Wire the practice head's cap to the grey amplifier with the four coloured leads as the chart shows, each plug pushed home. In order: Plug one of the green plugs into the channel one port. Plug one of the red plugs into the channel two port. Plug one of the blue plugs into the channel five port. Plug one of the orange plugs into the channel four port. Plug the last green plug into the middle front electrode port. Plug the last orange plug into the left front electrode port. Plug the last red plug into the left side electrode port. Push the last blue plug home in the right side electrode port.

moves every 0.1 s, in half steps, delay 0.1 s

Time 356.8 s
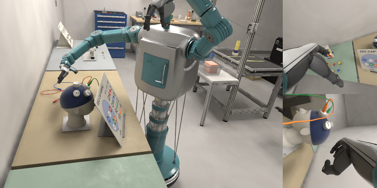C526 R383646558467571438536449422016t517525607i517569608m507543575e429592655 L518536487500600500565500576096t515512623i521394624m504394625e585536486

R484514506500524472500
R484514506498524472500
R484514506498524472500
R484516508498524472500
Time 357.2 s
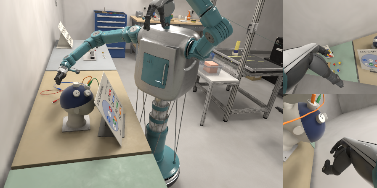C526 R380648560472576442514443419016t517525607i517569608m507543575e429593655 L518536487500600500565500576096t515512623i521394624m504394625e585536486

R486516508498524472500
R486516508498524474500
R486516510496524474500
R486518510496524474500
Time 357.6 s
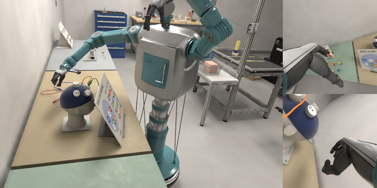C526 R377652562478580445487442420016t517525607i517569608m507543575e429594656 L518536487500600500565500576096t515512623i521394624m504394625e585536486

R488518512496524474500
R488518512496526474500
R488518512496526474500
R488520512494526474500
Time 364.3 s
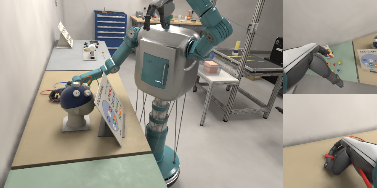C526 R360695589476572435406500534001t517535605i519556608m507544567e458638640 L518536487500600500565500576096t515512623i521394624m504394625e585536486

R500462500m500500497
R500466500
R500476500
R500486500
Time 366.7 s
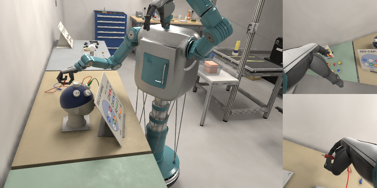C526 R388652572481590462403476493001t517534606i519556609m507545563e459636651 L518536487500600500565500576096t515512623i521394624m504394625e585536486

R544452476518482508500t501505498i501494497
R544452476518482508500t501504498i501495497
R544452476518482508500
R542454476516482508500
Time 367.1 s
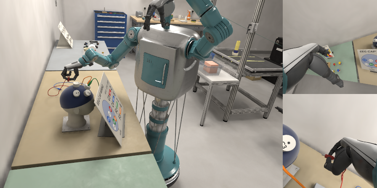C526 R397641567479594472407472476001t518535606i519556609m507545563e454633649 L518536487500600500565500576096t515512623i521394624m504394625e585536486

R542458478516482506500
R540462478516482506500
R536466476514484506500e474482472
R534474472512486506500
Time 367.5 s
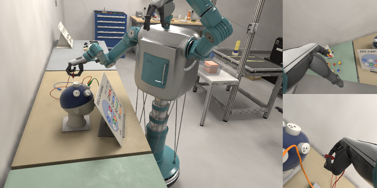C526 R407631561477595482413471459001t518535606i518556609m507545563e447629642 L518536487500600500565500576096t515512623i521394624m504394625e585536486

R528484472510488504500
R518496476
R506506482
R502506490
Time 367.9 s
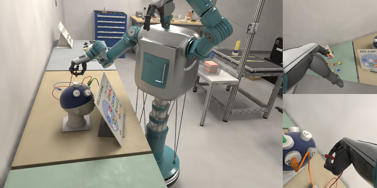C526 R412629556475596486417472452001t518535606i518556609m507545563e445628637 L518536487500600500565500576096t515512623i521394624m504394625e585536486

hold
R500500500
hold
hold
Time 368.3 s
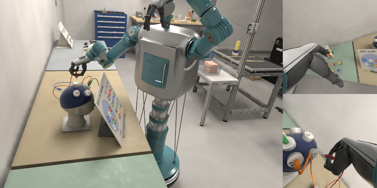C526 R412629555476596486417472452001t518535606i518556609m507545563e445629636 L518536487500600500565500576096t515512623i521394624m504394625e585536486

R502508492506500502500
R504516486510502506500
R504518482508502504500
R504514482504502502500
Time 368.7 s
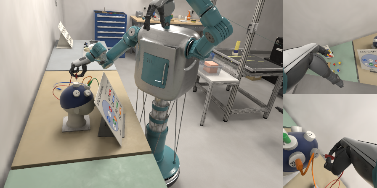C526 R412631554474596489417472451001t518535606i518556609m507545563e445629634 L518536488500600500565500576096t515512623i521394624m504394625e585536486

R504512486
R504510490
R502506494
hold
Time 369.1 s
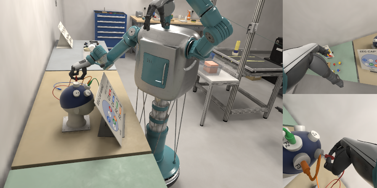C526 R413634551473596491417472452001t518535606i518556609m507545563e446630631 L518536488500600500565500576096t515512623i521394624m504394625e585536486

hold
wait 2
R502502498502502502500t500506497i501493496m500500501
R502504496502504504500t500507497i502492496
R502506494t500508497i502491495
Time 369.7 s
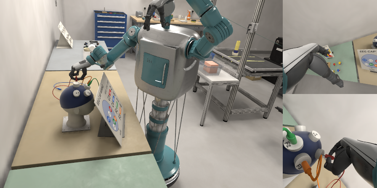C526 R413634551472596492417472452001t517535606i518556608m507545563e446630631 L518536488500600500565500576096t515512623i521394624m504394625e585536486

R504506494500502502500t501509496i502490494
R504506494t502511495i502488493m500500499
Rt502512494i502487492
Rt503514493i503485491
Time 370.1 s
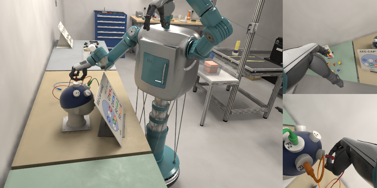C526 R413635550470595492416470454001t516535606i518556608m507545563e447631630 L518536488500600500565500576096t515512623i521394624m504394625e585536486

R502502498t503515491i504484489
hold
hold
Rt503515492
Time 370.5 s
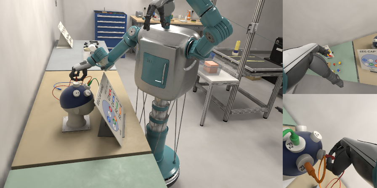C526 R413635550470595492416470454001t516535605i518557609m507545563e447631629 L518536488500600500565500576096t515512623i521394624m504394625e585536486

hold
hold
R502504498
R502506496500500500500
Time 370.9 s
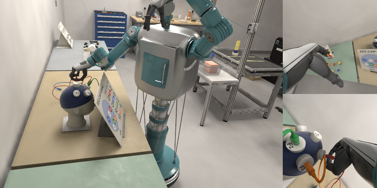C526 R413635550470595492416470454001t516535605i518557609m507545563e447631630 L518536488500600500565500576096t515512623i521394624m504394625e585536486

R502508492
R504508490500500500500
R506510490500500502500
R508512488
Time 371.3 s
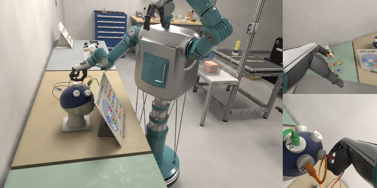C526 R413635549470595492416470454001t516535605i518557609m507545563e447631629 L518535488500600500566500576096t515512623i521394624m504394625e585536486

R508512488500500500500
R508512486
R508510488502500500500
hold
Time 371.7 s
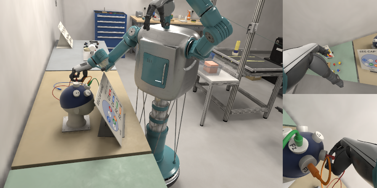C526 R414636548469595492416469455000t515536605i518557609m507545563e448632628 L518536488500600500565500576096t515512623i521394624m504394625e585536486

R508508488502500500500
hold
R506506492
R502504496500496496500
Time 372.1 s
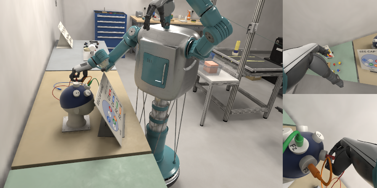C526 R414636548468595493416468456000t515536605i518557609m507545563e448632627 L518535488500600500565500576096t515512623i521394624m504394625e585536486

hold
hold
R504504496500498500500
hold
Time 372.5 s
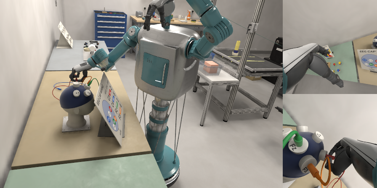C526 R414636548470595492416469455000t515535605i518557609m507545563e448631628 L518535488500600500565500576096t515512623i521394624m504394625e585536486

hold
hold
R500500500
R498496504500500500500
R498496504
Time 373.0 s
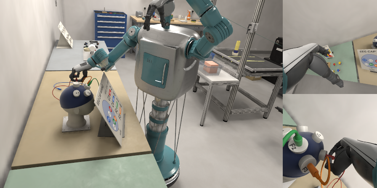C526 R414636549470595492416469455001t516535606i518556609m507545563e448631629 L518536487500600500565500576096t515512623i521394624m504394625e585536486

Rt502512494i503487492
hold
Rt502514492i503485490
Rt502515491i503484489
hold
R500498502i503484489
hold
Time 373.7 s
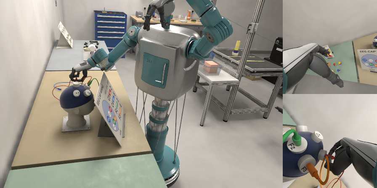C526 R413636549469595492416469455001t517535606i520556609m507545563e448631629 L518536487500600500565500576096t515512623i521394624m504394625e585536486

Rt501512493i501487492
Rt501504498i501495498
R502494500t500499500i500501500
R518470490t500498500i499501500
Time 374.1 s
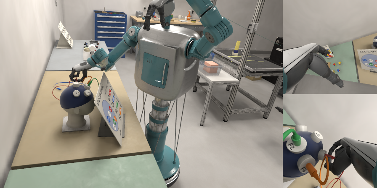C526 R413636549469595492416469455001t517535606i521557609m507545563e448631629 L518536488500600500565500576096t515512623i521394624m504394625e585536486

R532440486t500498500i500502499
R530424500t500496500i499506499m500499502e480478458
R518426516t500491501i498511499m500498506
R506454516t499492500i497510499m500498507
